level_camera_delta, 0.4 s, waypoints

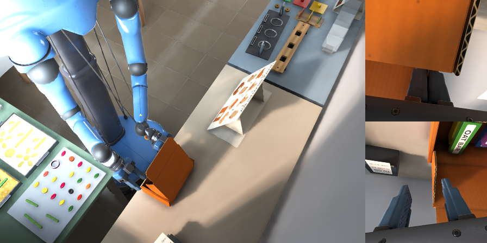R -217 1310 426, 66 66 -37, 33 20 92, 48. L -46 1388 602, 84 17 -51, 52 -1 85, 7. Base. Camera 1507, -2 87 49, 100 2 0

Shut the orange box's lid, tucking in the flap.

R508442463467443547500 L500500499499500500493 B500500500
